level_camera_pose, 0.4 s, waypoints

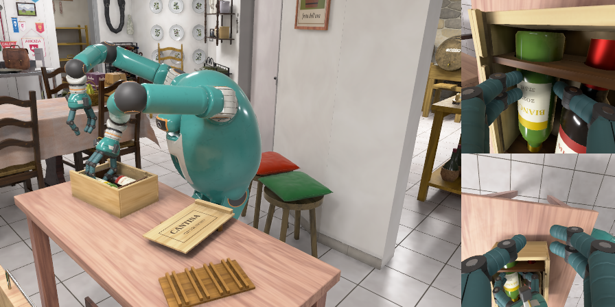R -563 403 1407, 0 100 1, 55 -1 83, 28, tips 0 -23 146, 12 22 146, -12 22 147. L -457 529 1237, -28 88 -37, 52 47 71, 37, tips 0 27 146, 12 -26 147, -12 -26 146. Base. Camera 1441, 1 33 95, 100 -3 0
R359601602500600501555499583028t500500500i500500500m500500500 L386632559472588463552547571037t500500500i500500500m500500500 B500500500

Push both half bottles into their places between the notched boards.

R359601602500600502555499583029 L386633559472589463552546572036t500501500i500502499m500501501
